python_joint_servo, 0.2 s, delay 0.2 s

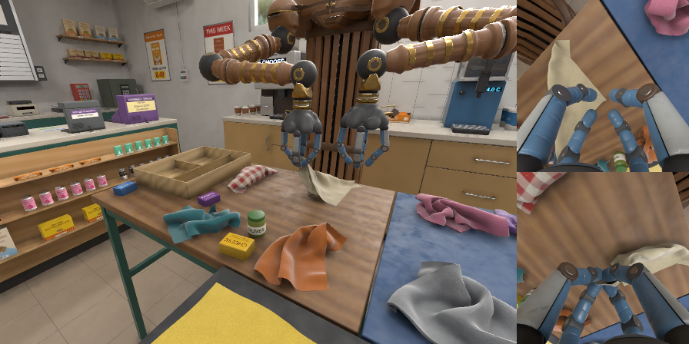R joints 18 73 -99 107 71 -86 -11, 537 82 132, 0 0 -100, -21 98 0, 5, tips 0 -12 176, 10 -1 174, -1 13 175, -13 0 175. L joints 66 82 -111 133 70 -80 -14, 476 263 151, 0 0 -100, -9 100 0, 36, tips 0 28 178, 28 0 178, 0 -28 179, -28 0 179. Torso joints 435. Base. Camera 1256 401 391, -77 -53 -36, -56 83 -2
right.servo_j([0.306, 1.282, -1.736, 1.859, 1.241, -1.501, -0.190])
right.gripper.move(0.005)
right.move_thumb(0.000, -0.012, 0.176)
right.move_index(0.010, -0.001, 0.174)
right.move_middle(-0.001, 0.013, 0.175)
right.move_ring(-0.013, 0.000, 0.175)
left.servo_j([1.148, 1.440, -1.932, 2.317, 1.221, -1.404, -0.252])
left.gripper.move(0.036)
left.move_thumb(0.000, 0.028, 0.178)
left.move_index(0.028, 0.000, 0.178)
left.move_middle(0.000, -0.028, 0.179)
left.move_ring(-0.028, 0.000, 0.179)
torso.move(0.435)
base.move(0.000, 0.000, 0.000)

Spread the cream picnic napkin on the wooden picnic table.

right.servo_j([0.340, 1.264, -1.754, 1.860, 1.222, -1.491, -0.148])
right.gripper.move(0.000)
right.move_thumb(0.000, -0.003, 0.170)
right.move_index(-0.001, 0.000, 0.167)
right.move_middle(0.000, -0.001, 0.167)
right.move_ring(0.000, 0.000, 0.166)
left.servo_j([1.123, 1.424, -1.939, 2.278, 1.211, -1.388, -0.287])
left.gripper.move(0.048)
left.move_thumb(0.000, 0.035, 0.178)
left.move_index(0.035, 0.000, 0.178)
left.move_middle(0.000, -0.035, 0.179)
left.move_ring(-0.035, 0.000, 0.179)
